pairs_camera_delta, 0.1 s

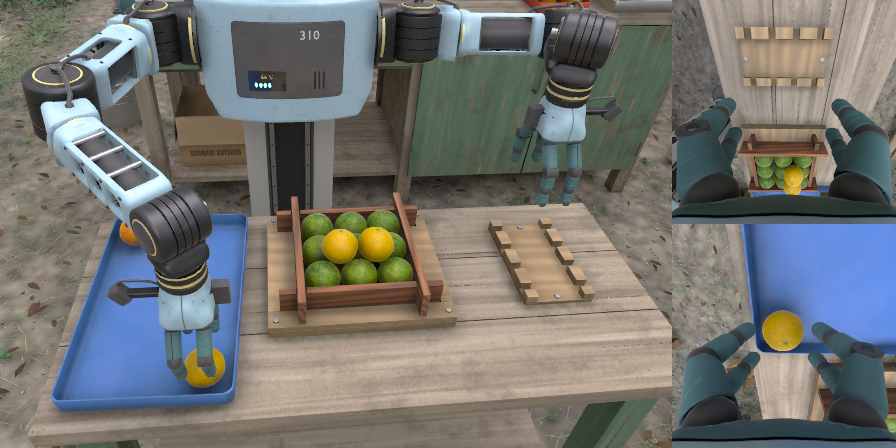R -188 167 742, -3 76 65, -10 -65 76, 57, tips 19 -37 130, 19 37 131, -19 36 131, -19 -36 131. L 325 -78 867, -3 76 65, 10 65 -75, 100, tips 19 58 131, 19 -58 131, -19 -58 131, -19 58 131. Base. Camera 692, 3 -76 -65

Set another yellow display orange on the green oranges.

R: position x=+3 y=+13 z=+11 grip=-10 thumb thumb_x=+0 thumb_y=+5 thumb_z=+0 index index_x=+0 index_y=-5 index_z=+0 middle middle_x=+0 middle_y=-5 middle_z=+0 ring ring_x=+0 ring_y=+5 ring_z=+0 | L: position x=+0 y=+0 z=+0 grip=-1 thumb thumb_x=+0 thumb_y=-1 thumb_z=+0 index index_x=+0 index_y=+0 index_z=+0 middle middle_x=+0 middle_y=+0 middle_z=+0 ring ring_x=+0 ring_y=+0 ring_z=+0 | base forward=+0 left=+0 turn_left=+0.0
